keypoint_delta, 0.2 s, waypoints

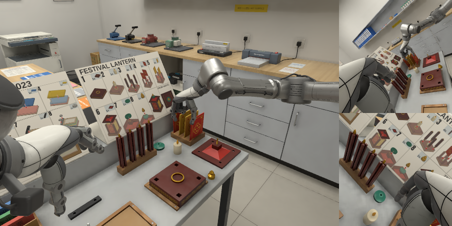R 48 427 789, 1 100 0, -87 1 49, 35, tips 13 15 134, 16 86 136, 7 47 81, -11 44 72. L -165 281 312, 8 94 33, -22 34 -92, 104, tips 9 10 133, 25 -112 135, 6 -113 135, -11 -113 131. Base. Camera 584, -1 45 89, 100 2 0

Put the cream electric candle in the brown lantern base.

R481561496501502500492500503t500500500i500500500m500500500r500500500 L501500500498499501500500501t500500500m500500500r500500500 B500500500
